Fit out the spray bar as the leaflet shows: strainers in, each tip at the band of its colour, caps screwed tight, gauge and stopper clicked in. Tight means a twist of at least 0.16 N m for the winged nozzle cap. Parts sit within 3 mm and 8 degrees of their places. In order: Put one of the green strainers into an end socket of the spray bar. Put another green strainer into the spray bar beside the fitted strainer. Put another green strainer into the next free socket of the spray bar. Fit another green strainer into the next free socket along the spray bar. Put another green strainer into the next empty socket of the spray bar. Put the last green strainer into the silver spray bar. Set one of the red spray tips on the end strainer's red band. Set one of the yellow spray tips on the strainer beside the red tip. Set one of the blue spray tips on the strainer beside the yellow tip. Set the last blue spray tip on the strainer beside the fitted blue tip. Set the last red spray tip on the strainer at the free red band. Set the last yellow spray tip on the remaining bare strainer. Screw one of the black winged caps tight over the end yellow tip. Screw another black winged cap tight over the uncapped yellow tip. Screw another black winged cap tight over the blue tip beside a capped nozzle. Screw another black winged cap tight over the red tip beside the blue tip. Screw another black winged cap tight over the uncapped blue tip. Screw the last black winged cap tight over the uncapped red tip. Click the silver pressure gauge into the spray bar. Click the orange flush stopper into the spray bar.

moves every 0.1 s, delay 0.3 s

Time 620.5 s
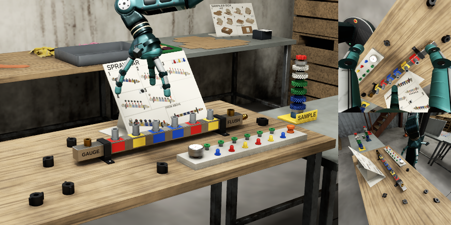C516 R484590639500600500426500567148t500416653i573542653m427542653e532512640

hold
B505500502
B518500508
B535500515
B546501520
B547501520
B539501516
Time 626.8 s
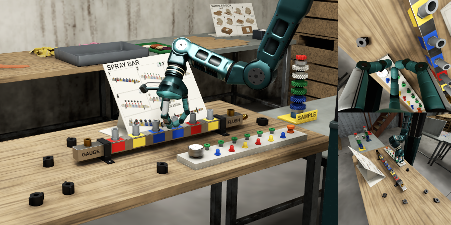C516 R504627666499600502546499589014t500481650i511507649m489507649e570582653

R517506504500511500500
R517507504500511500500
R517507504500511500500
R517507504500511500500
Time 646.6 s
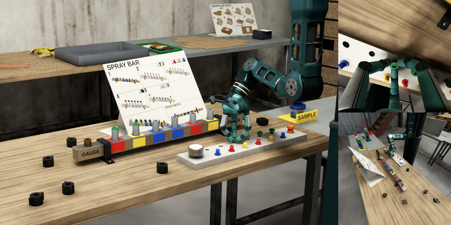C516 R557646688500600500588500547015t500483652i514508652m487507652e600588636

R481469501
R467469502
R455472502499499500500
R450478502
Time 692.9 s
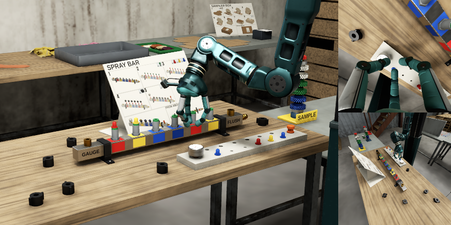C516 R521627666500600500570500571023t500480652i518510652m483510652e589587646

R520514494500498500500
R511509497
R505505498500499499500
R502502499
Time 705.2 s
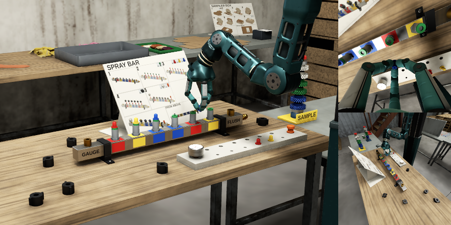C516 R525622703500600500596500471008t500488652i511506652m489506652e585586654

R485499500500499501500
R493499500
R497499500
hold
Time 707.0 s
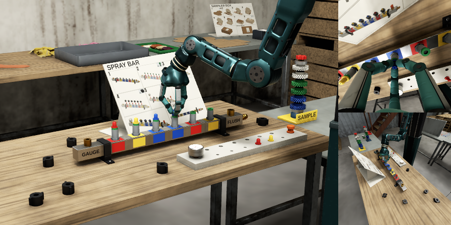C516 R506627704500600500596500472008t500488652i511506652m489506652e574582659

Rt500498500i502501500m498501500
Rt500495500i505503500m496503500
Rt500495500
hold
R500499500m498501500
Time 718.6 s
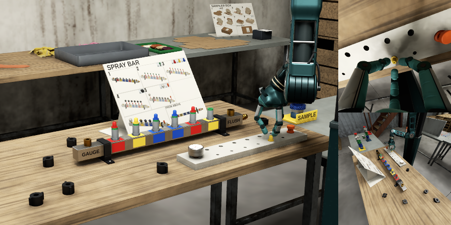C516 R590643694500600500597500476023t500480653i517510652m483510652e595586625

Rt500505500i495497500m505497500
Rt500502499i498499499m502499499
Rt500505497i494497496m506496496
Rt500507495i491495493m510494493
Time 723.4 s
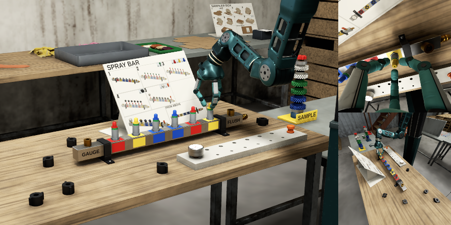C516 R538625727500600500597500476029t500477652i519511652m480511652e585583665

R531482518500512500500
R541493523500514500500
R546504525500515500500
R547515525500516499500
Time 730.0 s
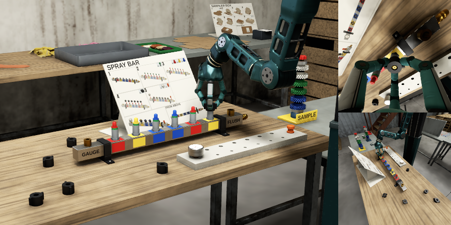C516 R539628726500600500581499441028t500477651i519511651m481511651e585585661

Ri482491491m518491491
Ri482491491m518491491
Rt500510496i486494494m514493494
R500500501t500503499i495498498m505498498
R500500503t500499500i501500500m499500500
R500500505t500499500
R500499506t500498500i502501500m499501500
R500498507t500497500i502501500m500500499
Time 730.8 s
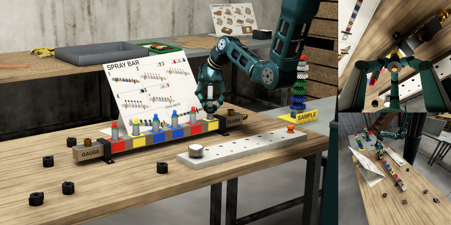C516 R539629726500600500581500441029t500477652i520511652m480511652e586585661

R499498509t500494500i506503500m497502499
R492499511t500491500i509505500m494503499
R485499514t500492501i508504501m496502499
R485499516m498501499
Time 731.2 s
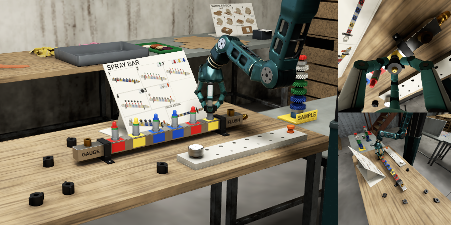C516 R539629728500600499581499441036t500475652i521512652m475515653e585584662

R490500517
R499500519t500499500i501501500m501499499
R506500521m503498499
R514500519
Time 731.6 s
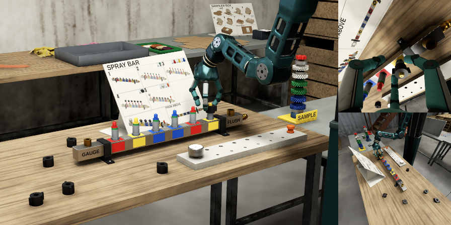C516 R534629733500600500581500441054t500466652i529517652m467519653e582582667

R520500513m505497499
R524502503500499500500m504498500
R524502493
R520501483
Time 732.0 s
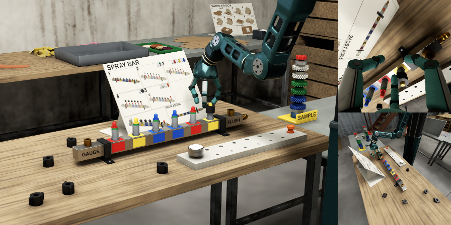C516 R535628741500600500580500440055t500465652i530517652m467519652e580580673

R512501477m499500501
R504502477
R496502480m496502502
R489502485m495503502
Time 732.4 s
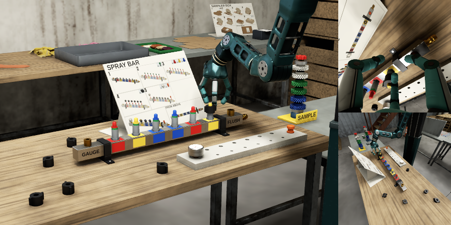C516 R545628740499600500581500441051t500465652i530518652m473516651e585582670

R482501490m494503502
R477500496m495503501
R474499502
R477499509m502499499
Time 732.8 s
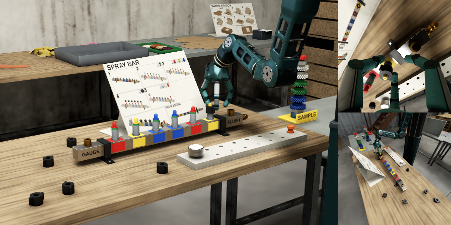C516 R544629732500600500581500441052t500465652i530517652m472516652e587584663

R484500514m504498499
R493500518m504497499
R501499520m505497499
R509500520
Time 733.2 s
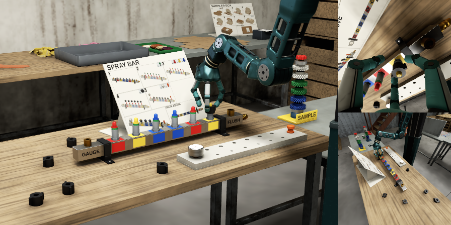C516 R535629732500600500581500441057t500465652i530518652m465520654e583583666

R516500517m506496499
R522501509
R524502500m503498499
R522501490
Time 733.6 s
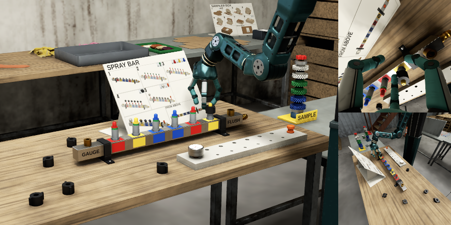C516 R535629740499600500581500441055t500465652i530518652m467519653e580580672

R517501482
R509501478m498501501
R502501478m496502501
R494501482m495503502
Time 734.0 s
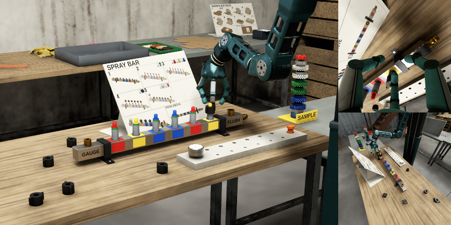C516 R543629741499600500581500441051t500465652i530518652m473516651e584581671

R487502487m494503502
R480501493m494504502
R476500498m495503501
R476499505
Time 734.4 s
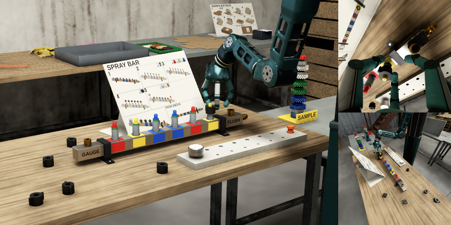C516 R545629733500600500581500441050t500465652i530518652m474515651e587584664

R481500511m502499499
R488500513m503498499
R494499513m505497499
R499499513m505497499
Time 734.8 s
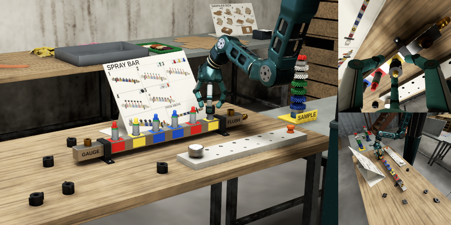C516 R537629731500600500581500441057t500465652i530518652m465520654e584583665

R502499513m506496498
R503499509m508495498
R502500506m512493498
Rm515492497
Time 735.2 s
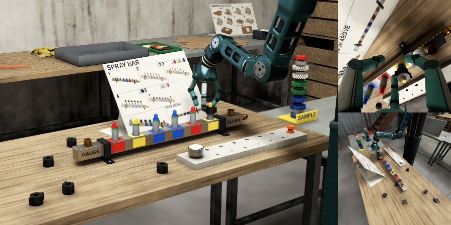C516 R534630736500600499581500441058t500465652i530518652m464521654e581581670

Rm516491497
R503499505m518490496
R503500508m520489495
R505500511m521488495
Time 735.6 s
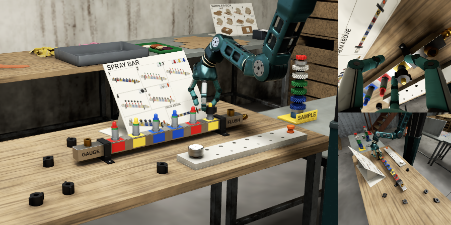C516 R534629737500600499581500441060t500465652i530518652m460523654e581581671

R506499512m523487494
R507499513m526485493
R507500512m528484492
R507500512m531482491
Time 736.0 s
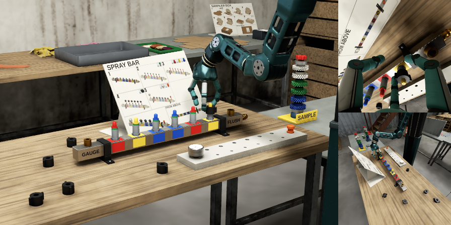C516 R534630738499600499581500441061t500465652i530518652m459523654e581580672

Rm533481490
R507499511m535480489
Rm537479488
R506499511m539478486
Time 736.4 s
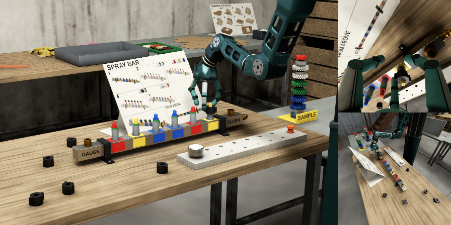C516 R534630738499600498580500441063t500465652i530518652m458524654e581580672

R501497505m540477485
R497494500m542476483
R496489502m540477482
R497484506502499500500t500503500i498499500m519489493
R498475507502497500500t500504499i495497499m510494496
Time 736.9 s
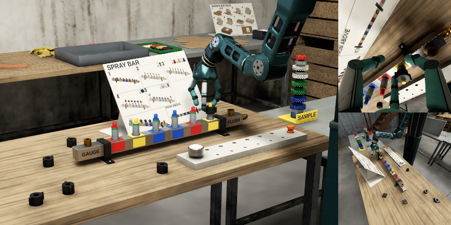C516 R534629737500600498580499441058t500465652i530518652m464521654e581580672

R500471501501493500500t500508498i490494497m509495497
R496473485500489500500t500508498i490494497
R490478469500487500500t500499501i502501501m493504503
R484486456500485500500
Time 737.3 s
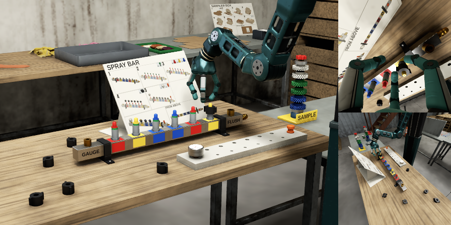C516 R533622737500600501582500443042t500468652i528516652m479512649e580580671

R482493449499483499500
R482501448499482499500
R482506450499483500500t500499500
R483510452499483500500
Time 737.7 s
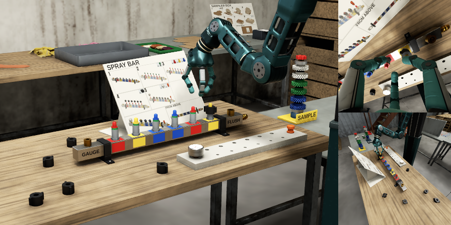C516 R528614723500600501592501461044t500469652i526515652m474515652e579582667

R484512451499483500500
R483515450500483500500
R483517451500483501500
R483518452499483501500
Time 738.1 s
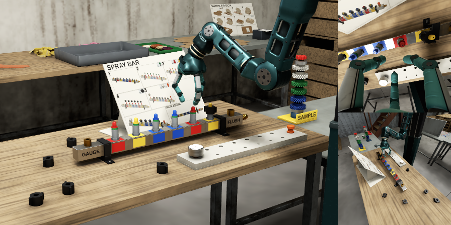C516 R520617701501600500599500486047t500468652i528516652m472516652e580584658

R483519452499483500500
R483520453499483500500
R484520453499483500500
R484520453499482501500
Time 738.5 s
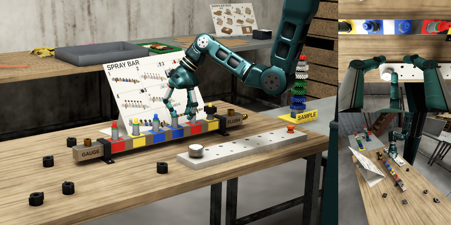C516 R512624680500600501599500512047t500468652i528516652m472516652e583586650

R484521453500483501500
R484521453500483500500
R483520454499483500500
R485517459499485501500
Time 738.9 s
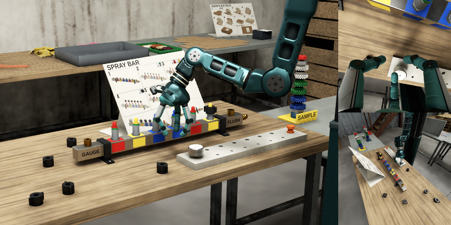C516 R505633660500600500593500537047t500468652i528516652m472516652e583586646

R488513466499488501500
R492509477499492500500
R495505487499495500500
R498502494
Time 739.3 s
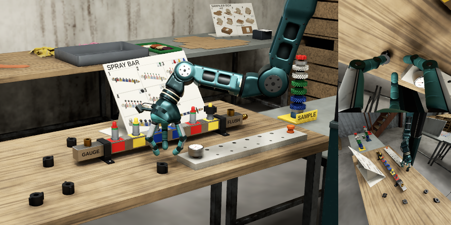C516 R498641642500600501582499557047t500468652i528516652m472516652e578586644

R499500498500499501500
R500500499
hold
R500500500
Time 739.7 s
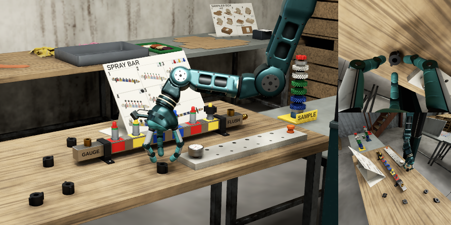C516 R496643636500600500578500563047t500468652i528516652m472516652e575585643

hold
hold
R500507501500497500500
R500514501500494500500t500503500i498499500m502499500
R500517501t500508500i493496500m507496500
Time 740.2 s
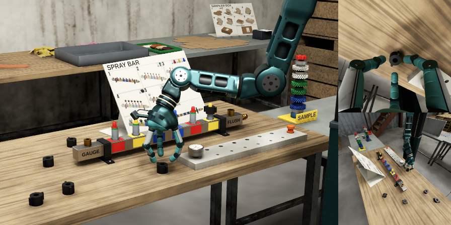C516 R496643636500600500578500563047t500468652i528516652m472516652e575585642

R500515501t500507500i495497500m505497500
R500511500t500504499i494496498m506496498
R500508500t500501500i499499500m501499500
Rt500504500i496498500m503498500
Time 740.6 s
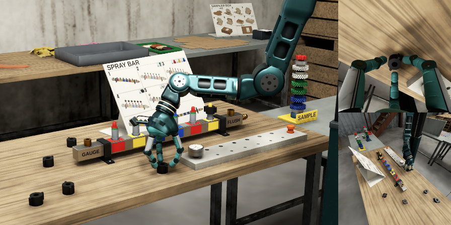C516 R496649637500600500574500567039t500473652i524514653m476514652e574585643

hold
Rt500504500m503498500
Rt500504498i495497498m505497498
Rt500509496i488493494m512493494
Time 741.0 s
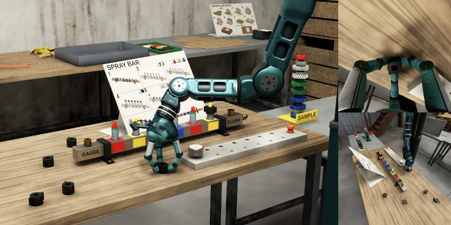C516 R496651636500600500574500567032t500476652i521512652m479512652e574585643

R500495500t500515493i481489490m519489490
R500489501500502500500
R498479505500506500500m517490491
R495470510500510500500
R490464518500514500500
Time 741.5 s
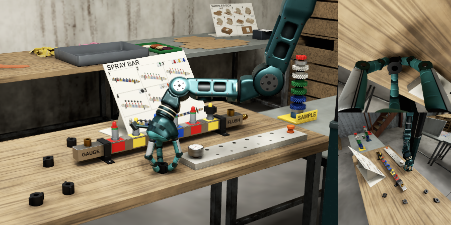C516 R496651636500600500574500567029t500478652i520511652m480511652e574585643

R486461526500516499500
R483463532500517499500
R481466536500518500500
R480471539500518500500
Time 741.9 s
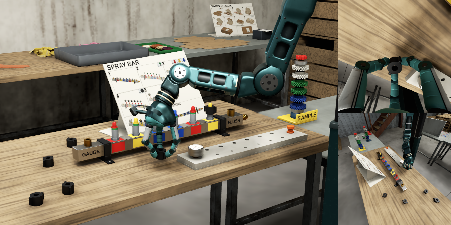C516 R494639641499600500583500556028t500478652i519511652m481511652e574585643

R478474541500517500500
R477480543501517500500
R477485543501517500500
R479493539500515500500
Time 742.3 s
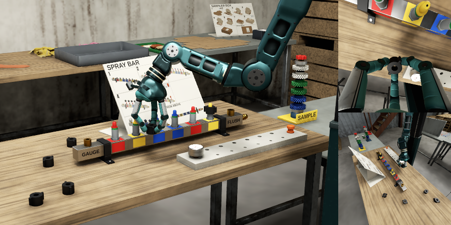C516 R486624656500600500595500533028t500478652i519511652m481511652e566581648

R482499532500512500500
R488502521501508500500
R493503512501505500500
R497502505
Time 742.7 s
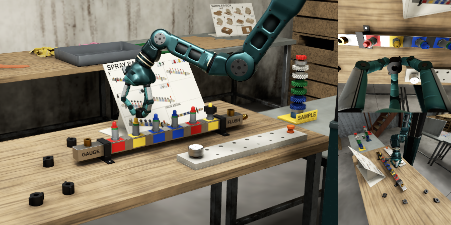C516 R477618674500600499600500509028t500478652i519511652m481511652e555575655

R499501502
hold
hold
hold
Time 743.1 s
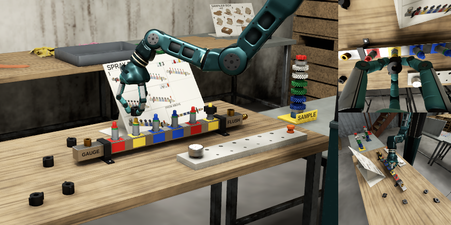C516 R473619681501600500600499500028t500478652i519511652m481511652e551572658

R500500500
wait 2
R500505500
R500510501
R500514501
R500516500
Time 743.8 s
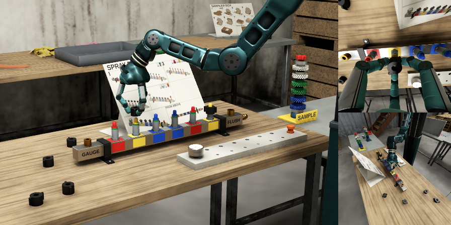C516 R473619681500600500600500500028t500478652i519511652m481511652e551572658

R500516500
R501514499
R501511500500501501500
R500508500
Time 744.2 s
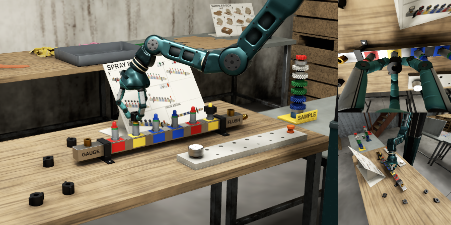C516 R473624681501600500600499500028t500478652i519511652m481511652e552573658

R500504500500500500500
hold
hold
R499500501t500507497i491494496m508495496
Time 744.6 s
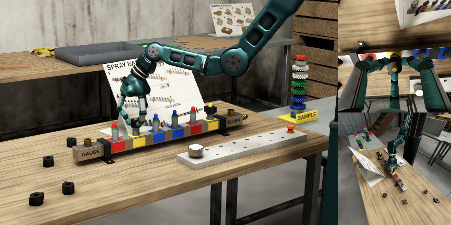C516 R473630681500600500600500499028t500478652i519511652m481511651e553573658

R499499503t500499500i499500500m501500500
R498498504i501500500m499500500
R497498506t500499500i502501500m499501500
R496497507t500498500i502501500
R494496508t500497500i503502500m500500499
